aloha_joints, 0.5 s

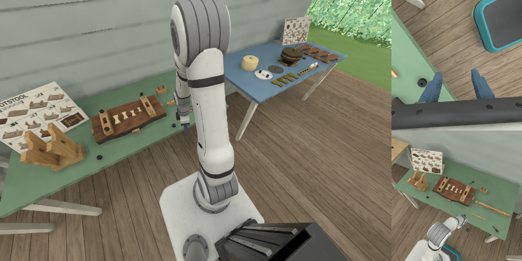R joints 7 22 130 -1 27 104, 450 -52 148, 0 -1 -100, -94 34 -1, 49. Torso joints 535. Base. Camera -12 116 777, 52 -27 -81, -46 -89 0
[0.129, 0.389, 2.268, -0.017, 0.479, 1.807, 0.45, 0.535, 0.000, 0.000, 0.000]

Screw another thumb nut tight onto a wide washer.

[0.091, 0.509, 2.127, -0.006, 0.497, 0.884, 0.45, 0.535, 0.000, 0.000, 0.000]
